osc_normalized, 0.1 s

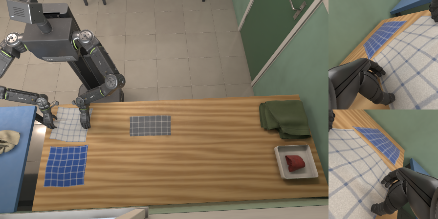R 449 -121 793, 1 2 -100, 100 2 1, 51, tips 12 7 105, 17 72 106, 3 71 105, -11 68 102, -23 69 92. L 456 100 793, 1 -2 -100, -99 11 -1, 50, tips 13 -10 105, 18 -71 106, 3 -74 105, -11 -73 103, -23 -74 91. Base. Camera 967 634 2217, -38 2 -92, 4 100 0

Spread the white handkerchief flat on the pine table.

[0.000, 0.000, 0.000, 0.000, 0.000, 0.000, -0.42, 0.000, -0.020, 0.000, 0.000, 0.012, 0.000, 0.000, 0.017, 0.000, 0.000, 0.023, 0.000, 0.000, 0.021, -0.006, 0.000, 0.000, 0.000, 0.000, 0.000, 0.000, -0.60, 0.001, 0.011, -0.001, 0.000, 0.000, 0.000, 0.000, 0.000, 0.000, 0.000, 0.000, 0.000, 0.000, 0.000, 0.000, 0.000, 0.000, 0.000]
